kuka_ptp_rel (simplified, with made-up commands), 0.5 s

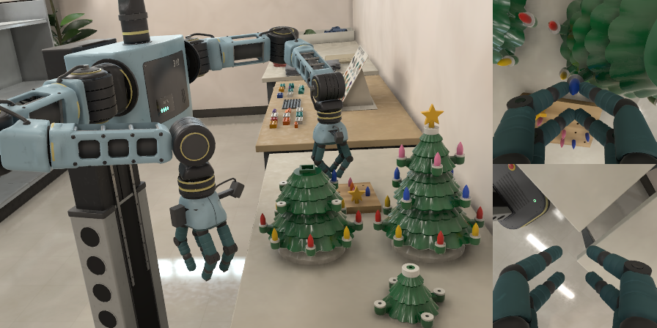R joints 88 95 -97 128 -96 83 -116, 344 -367 965, 0 0 -100, 87 -50 0, 27, tips 19 -22 131, 19 21 131, -19 21 130, -19 -21 130. L joints 93 44 -106 104 -92 75 -95, 463 167 936, 1 0 -100, -91 -42 -1, 8, tips 18 11 131, 19 -13 131, -19 -6 129, -19 6 129. Torso joints 742. Base. Camera 688 -1044 1406, -33 88 -33, 94 32 -9

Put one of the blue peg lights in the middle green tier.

R: PTP_REL {A1 0.00, A2 -0.09, A3 0.00, A4 -0.09, A5 0.02, A6 0.01, A7 0.00}
R: GRIP(27.4)
L: PTP_REL {A1 -0.07, A2 -0.18, A3 0.00, A4 -0.20, A5 0.03, A6 0.00, A7 -0.55}
L: GRIP(13.2)
L: SET_thumb({thumb_x 0.0, thumb_y 12.6, thumb_z 3.9})
L: SET_index({index_x 0.0, index_y -18.8, index_z 6.8})
L: SET_middle({middle_x 0.0, middle_y -12.3, middle_z 4.6})
L: SET_ring({ring_x 0.0, ring_y 11.9, ring_z 4.0})
